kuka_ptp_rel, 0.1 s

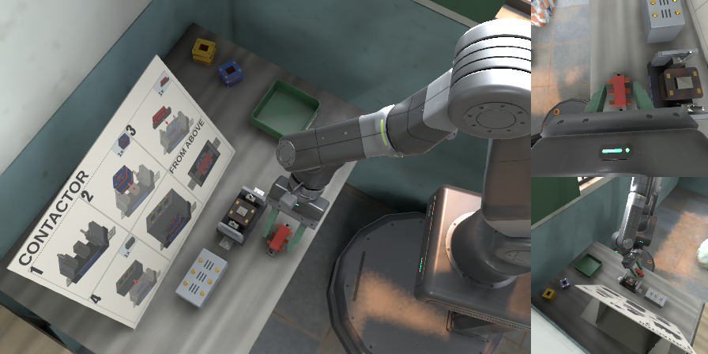R joints -1 39 100 57 45 62, 484 104 21, 16 60 -78, 97 -25 0, 48. Torso joints 414. Camera 480 356 982, 7 -36 -93, -96 -27 4

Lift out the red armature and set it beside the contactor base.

GRIP(55.6)
